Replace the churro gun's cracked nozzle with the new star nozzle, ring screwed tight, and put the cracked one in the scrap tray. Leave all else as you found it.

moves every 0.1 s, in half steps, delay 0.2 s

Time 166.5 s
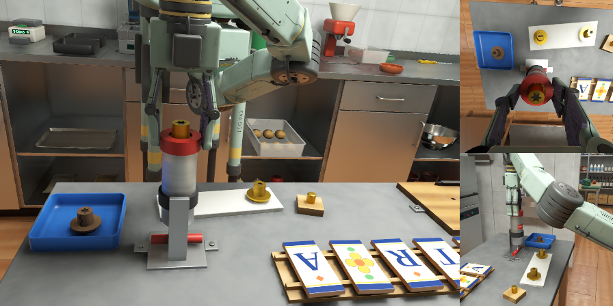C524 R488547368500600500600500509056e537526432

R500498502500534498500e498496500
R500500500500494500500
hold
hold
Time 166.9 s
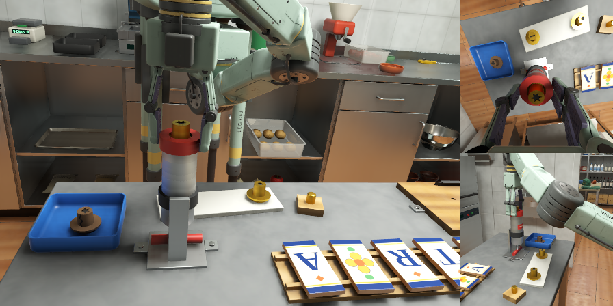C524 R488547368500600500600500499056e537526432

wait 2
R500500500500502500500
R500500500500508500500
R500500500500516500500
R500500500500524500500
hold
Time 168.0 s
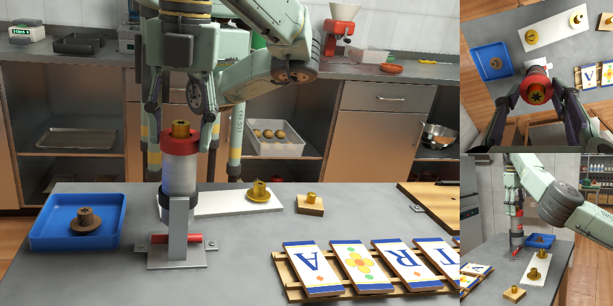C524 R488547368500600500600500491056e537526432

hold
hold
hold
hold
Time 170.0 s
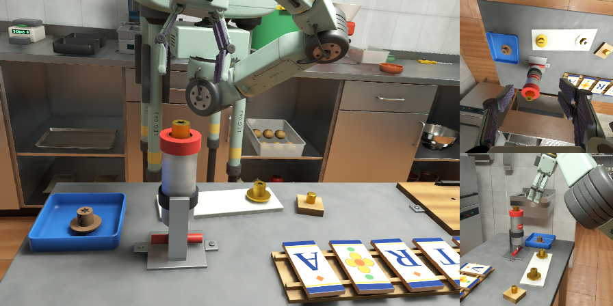C524 R490529396497591459596514526080e559518459

R499498508
Re501494508
R502500500500500500500
hold
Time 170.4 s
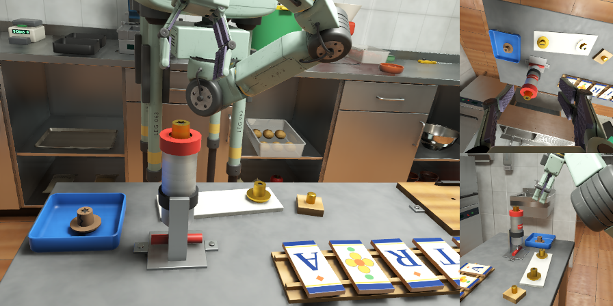C524 R490528397497591458595516528080e560517462

hold
hold
hold
hold
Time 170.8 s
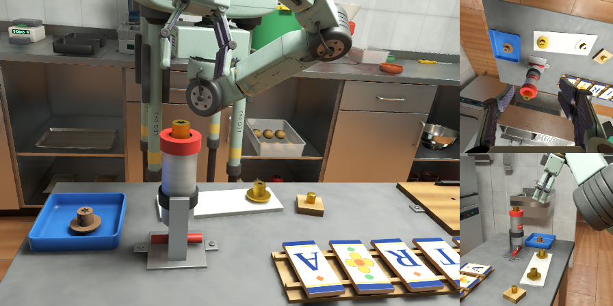C524 R490528397497591458595516528080e560517462

hold
hold
hold
hold
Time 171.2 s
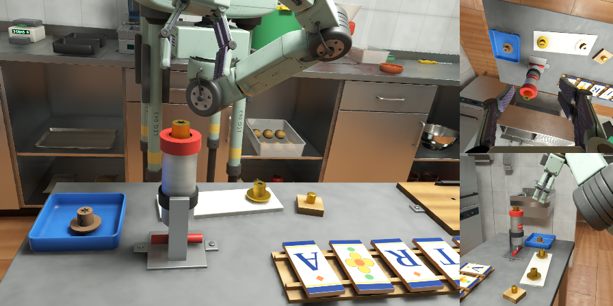C524 R490528397497591458595516528080e560517462

hold
hold
hold
hold
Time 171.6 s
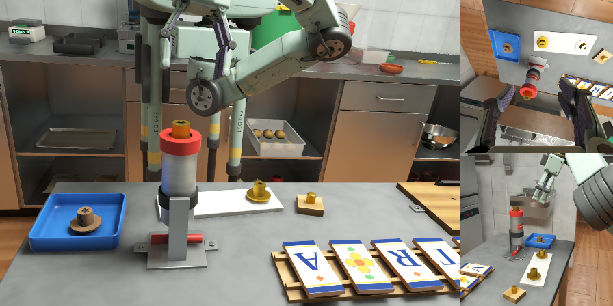C524 R490528397497591458595516528080e560517462

done
